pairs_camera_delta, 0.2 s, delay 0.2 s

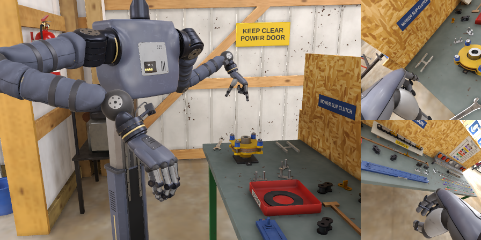R -43 163 727, 2 97 24, 86 11 -50, 17, tips 15 31 125, 21 63 126, 4 63 125, -12 63 122, -28 65 110. L 308 -125 1697, -18 96 20, -93 -23 27, 71, tips 15 12 123, 15 -105 124, 6 -43 75, -10 -40 66, -21 -39 60. Base. Camera 553, -3 -97 -24

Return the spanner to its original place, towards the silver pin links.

R: position x=+0 y=+0 z=+0 grip=-1 thumb thumb_x=+0 thumb_y=+0 thumb_z=+0 index index_x=+0 index_y=+0 index_z=+0 middle middle_x=+0 middle_y=+0 middle_z=+0 ring ring_x=+0 ring_y=+1 ring_z=+0 | L: position x=-44 y=-25 z=+36 rotation rx=+0.5 ry=+0.9 rz=-7.5 thumb thumb_x=+0 thumb_y=+0 thumb_z=+0 index index_x=+0 index_y=+0 index_z=+0 middle middle_x=+0 middle_y=+0 middle_z=+0 ring ring_x=+0 ring_y=+0 ring_z=+0 little little_x=+0 little_y=+0 little_z=+1 | base forward=+0 left=+0 turn_left=+0.0
